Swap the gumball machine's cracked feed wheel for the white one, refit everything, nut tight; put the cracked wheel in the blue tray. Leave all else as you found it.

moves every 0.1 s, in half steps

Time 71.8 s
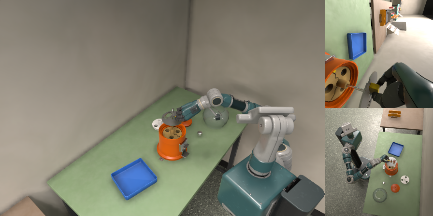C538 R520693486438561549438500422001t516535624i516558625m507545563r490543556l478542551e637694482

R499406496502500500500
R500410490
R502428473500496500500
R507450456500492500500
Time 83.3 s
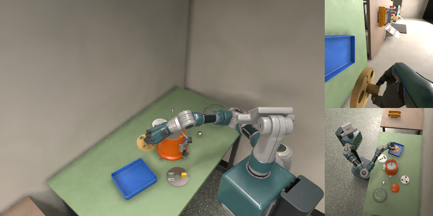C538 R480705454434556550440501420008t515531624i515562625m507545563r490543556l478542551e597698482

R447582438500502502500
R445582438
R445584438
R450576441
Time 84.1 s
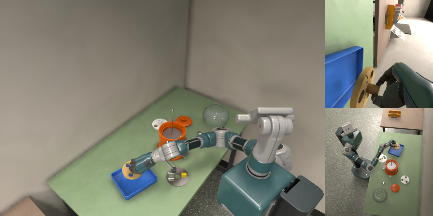C538 R462733434434556551439501421008t515531624i515562625m507545563r490543556l478542551e578718468

hold
hold
R502498498498500500500
hold
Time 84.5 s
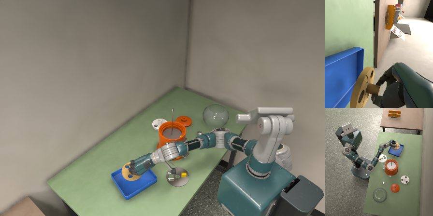C538 R462733434434556550439500421008t515531624i515562625m507545563r490543556l478542551e577719467

R500500502
R502502508
R501506514
R501514516
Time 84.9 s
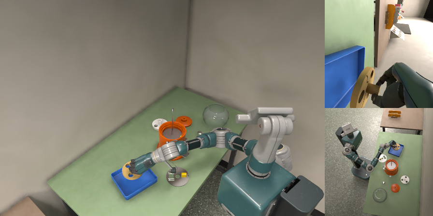C538 R462734436434556550439500421008t515531624i515562625m507545563r490543556l478542551e578719468

R501526516
R503538512
R502544508
R500550502
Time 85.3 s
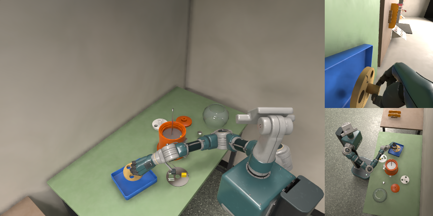C538 R462742439434556550439500421008t515531624i515562625m507545563r490543556l478542551e581722468

R500548498
R499544496
R500534498
R501526496
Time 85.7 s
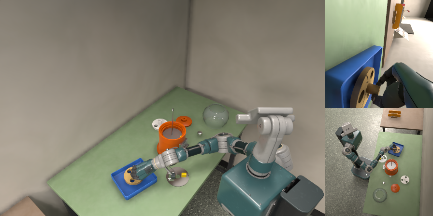C538 R462751439434556550439500421008t515531624i515562625m507545563r490543556l478542551e583726466

R502516498
R500510498
R500506498t501508498i502492498
Rt501500500i500499500
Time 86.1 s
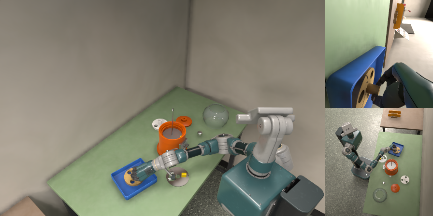C538 R462753439434556550439500421009t515530624i516563626m507545563r490543556l478542551e583727465

Rt500499500i500501500
Rt499499500i499501500
Rt500498500i500502500
Rt500498500i500503500
Rt500492500i500509500m500499504r500499504l500499503
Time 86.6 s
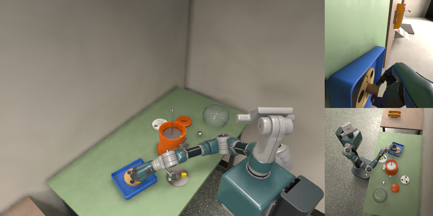C538 R462753439434556550439500421014t515527624i515567626m507545563r490543556l478542551e583728465

hold
Rm500498507r500497504l501498506
Rm500499507r500499505l500499504
R502498498m500500506r500499505l500500503
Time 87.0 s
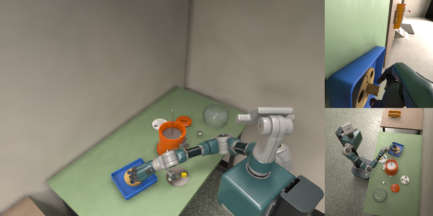C538 R462753439434556550439500421023t515521624i515574626m507543570r490540561l478540556e583728465

R503492495r500500504l500500502
R507482492m500500502
R512470491
R517458494t500498500i500501499r500500501l501500501
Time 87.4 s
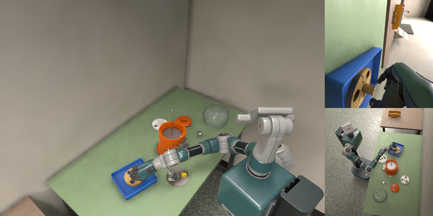C538 R464749438434556550439500421023t515520624i515574626m507543574r490540565l478540558e584727466

R521444504500498500500
R520430518500494500500i500501500
R520422536500492500500l500499501
R519414551500490500500
